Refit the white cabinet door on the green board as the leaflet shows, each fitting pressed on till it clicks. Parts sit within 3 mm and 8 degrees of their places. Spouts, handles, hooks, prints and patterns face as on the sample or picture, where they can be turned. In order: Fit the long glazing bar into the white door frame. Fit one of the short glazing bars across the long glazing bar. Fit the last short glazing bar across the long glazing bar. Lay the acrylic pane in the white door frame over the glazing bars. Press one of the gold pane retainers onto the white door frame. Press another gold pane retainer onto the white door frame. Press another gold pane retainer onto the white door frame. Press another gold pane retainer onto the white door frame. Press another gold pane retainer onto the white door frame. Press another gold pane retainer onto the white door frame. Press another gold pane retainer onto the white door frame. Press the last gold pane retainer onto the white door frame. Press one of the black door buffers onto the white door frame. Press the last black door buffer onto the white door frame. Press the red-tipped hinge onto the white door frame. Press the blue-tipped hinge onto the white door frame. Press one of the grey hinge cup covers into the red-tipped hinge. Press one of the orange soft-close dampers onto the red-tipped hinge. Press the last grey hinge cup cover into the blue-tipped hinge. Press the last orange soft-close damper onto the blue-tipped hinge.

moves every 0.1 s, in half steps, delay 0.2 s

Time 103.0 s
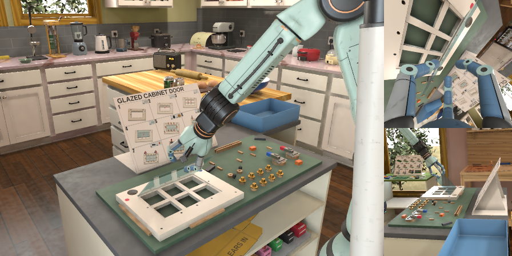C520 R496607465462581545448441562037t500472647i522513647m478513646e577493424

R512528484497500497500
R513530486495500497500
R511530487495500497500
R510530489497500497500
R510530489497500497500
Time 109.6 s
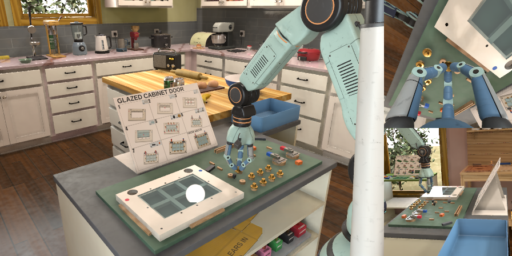C520 R535621487500600500428500569007t500489646i511506646m491506647e577498442

R406498442t500507497i491495495m510494494
R406500442t500508497i490494495m511493494
R406502442t500508496i489494494m511493493
R404502443
R406500442
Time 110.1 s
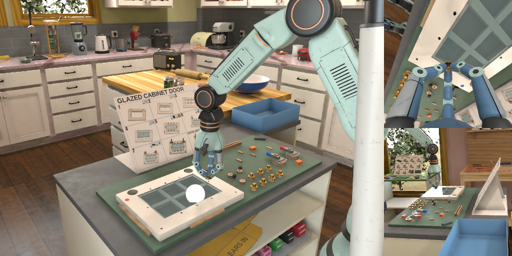C520 R510621472501600500428501569007t500489646i511506646m491505647e566502439

R406500442
R406504444
R406510444
R411520445t500507497i491495495m509494495
R419526451i489495494m510493494
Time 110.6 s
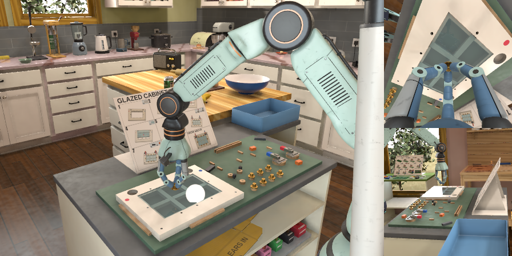C520 R484622457501600500428501569007t500489646i511506646m491505647e551510435

R438524463t500508496
R461518477m511493494
R483510490t500507497i491495495m509495495
R495502497t500506497i493496496m508495496
hold
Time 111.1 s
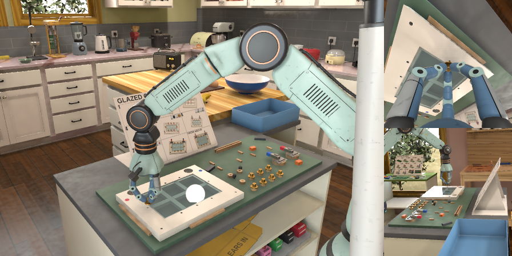C520 R470627448501600500428501569007t500489646i511506646m491505647e541519432

R502500499501500502500
hold
hold
R498502501
R496506501
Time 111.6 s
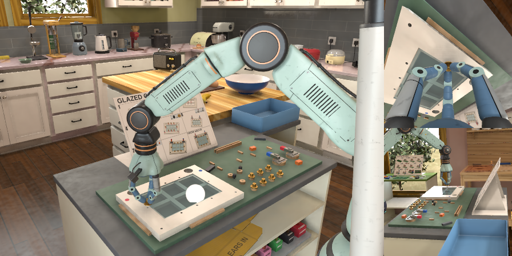C520 R470627448500600500428500569007t500489646i511506646m491505647e541518432

R498510501
R500512500
R500514500
R500514500
hold
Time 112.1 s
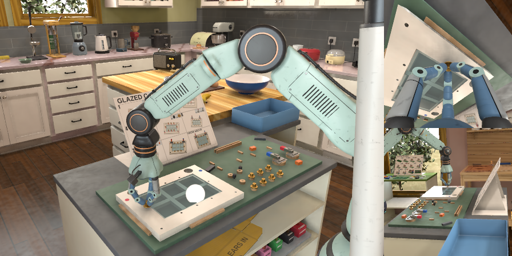C520 R469630448500600500428500569007t500489646i511506646m491505647e540520432

R500502500
hold
hold
R500512500
R500522500
R500526500i492496496m509494495
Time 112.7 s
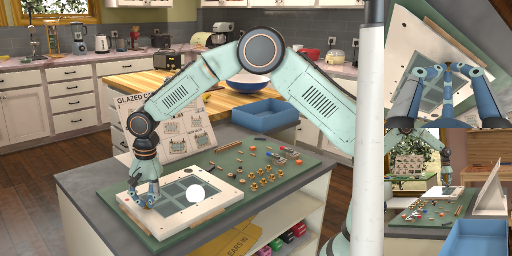C520 R469631448500600500428500569007t500489646i511506646m491505647e539520432

R499532498t500508496i491495495m511494494
R499532498i489494495m511494494
R499530498
R499518498
R499504498t500506497i492496496m508495496
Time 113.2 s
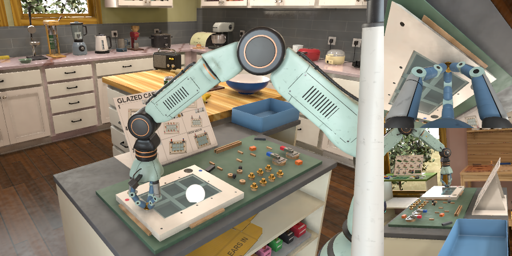C520 R470632448499600500428499569007t500489646i511506645m491505645e539521432

R499498498t500502499i497498499m503498499
R500492500t500499500i501500500m499500500
R500492500t500497500i503501500m498501500
Rt500495500i504502499m496502499
Rt500493500i506504500m494504500
